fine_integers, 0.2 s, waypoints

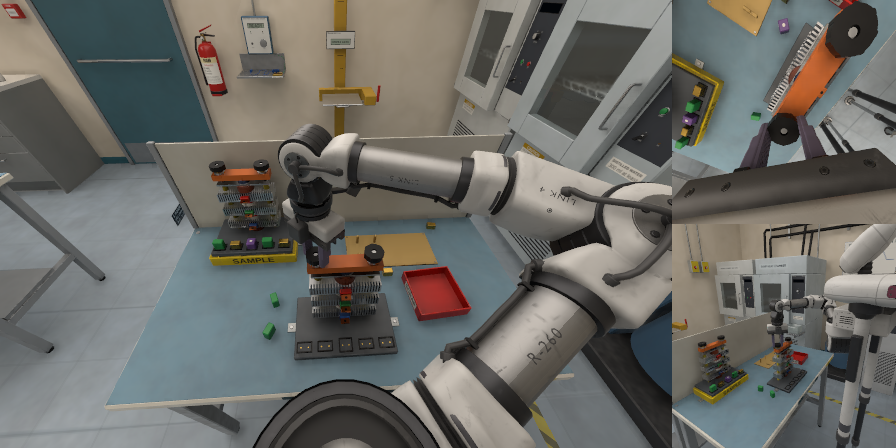R 567 79 254, 0 0 -100, -61 -80 0, 36. Base. Camera 252 8 645, 72 7 -69, 9 -100 0
56700,7873,25396,-29731,10018,-4,3643,0,0,0

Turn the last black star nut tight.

56630,7785,25414,-28549,13095,119,3284,-11,29,-1
